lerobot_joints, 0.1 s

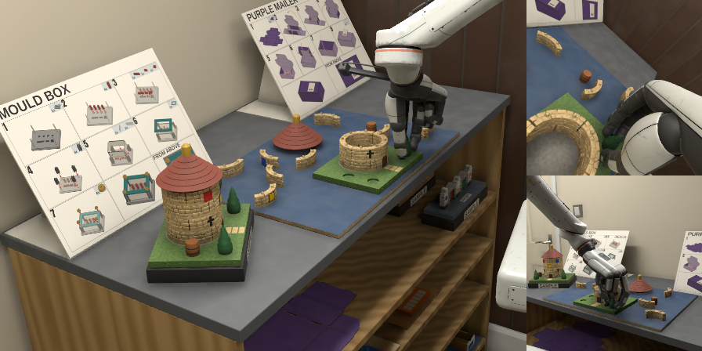R joints 3 -5 133 -64 69 95, 442 -156 44, 1 -1 -100, 0 -100 1, 20, tips 20 44 177, 35 84 179, 8 87 178, -15 61 80, -31 59 73. Torso joints 430. Base. Camera 31 1316 708, 41 -80 -43, -90 -43 -6
{"j1.pos": 3.1, "j2.pos": -4.5, "j3.pos": 132.7, "j4.pos": -64.5, "j5.pos": 68.7, "j6.pos": 95.1, "grip.pos": 15, "thumb_x.pos": 20.3, "thumb_y.pos": 44.2, "thumb_z.pos": 176.7, "index_x.pos": 34.6, "index_y.pos": 84.1, "index_z.pos": 178.5, "middle_x.pos": 8.3, "middle_y.pos": 87.3, "middle_z.pos": 177.8, "ring_x.pos": -14.8, "ring_y.pos": 61.4, "ring_z.pos": 79.7, "little_x.pos": -31.3, "little_y.pos": 59.0, "little_z.pos": 72.8, "t1.pos": 429.7, "forward.pos": 0.0, "left.pos": 0.0, "turn_left.pos": 0.0}

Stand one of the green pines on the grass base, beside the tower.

{"j1.pos": 3.1, "j2.pos": -5.4, "j3.pos": 132.1, "j4.pos": -64.3, "j5.pos": 70.0, "j6.pos": 93.6, "grip.pos": 25, "thumb_x.pos": 21.3, "thumb_y.pos": 34.6, "thumb_z.pos": 176.8, "index_x.pos": 34.1, "index_y.pos": 95.2, "index_z.pos": 178.5, "middle_x.pos": 8.3, "middle_y.pos": 95.3, "middle_z.pos": 177.8, "ring_x.pos": -14.8, "ring_y.pos": 60.9, "ring_z.pos": 83.2, "little_x.pos": -30.4, "little_y.pos": 57.0, "little_z.pos": 75.3, "t1.pos": 429.8, "forward.pos": 0.0, "left.pos": 0.0, "turn_left.pos": 0.0}
